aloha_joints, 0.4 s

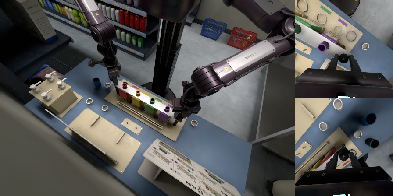R joints 99 18 -131 101 -51 2 -153, 429 -88 129, 0 0 -100, -59 -80 0, 38. L joints 69 64 -92 100 -71 -12 153, 428 321 128, 0 0 -100, -47 88 0, 36. Torso joints 891. Base. Camera 765 307 719, -48 -25 -84, -53 85 4
[1.210, 1.117, -1.600, 1.750, -1.243, -0.217, 2.664, 0.33, 1.734, 0.309, -2.290, 1.756, -0.889, 0.037, -2.674, 0.35, 0.891, 0.000, 0.000, 0.000]

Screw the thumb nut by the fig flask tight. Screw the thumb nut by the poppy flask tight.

[1.211, 1.117, -1.601, 1.750, -1.243, -0.216, 2.661, 0.00, 1.733, 0.309, -2.289, 1.755, -0.890, 0.038, -2.670, 0.00, 0.890, 0.000, 0.000, 0.000]
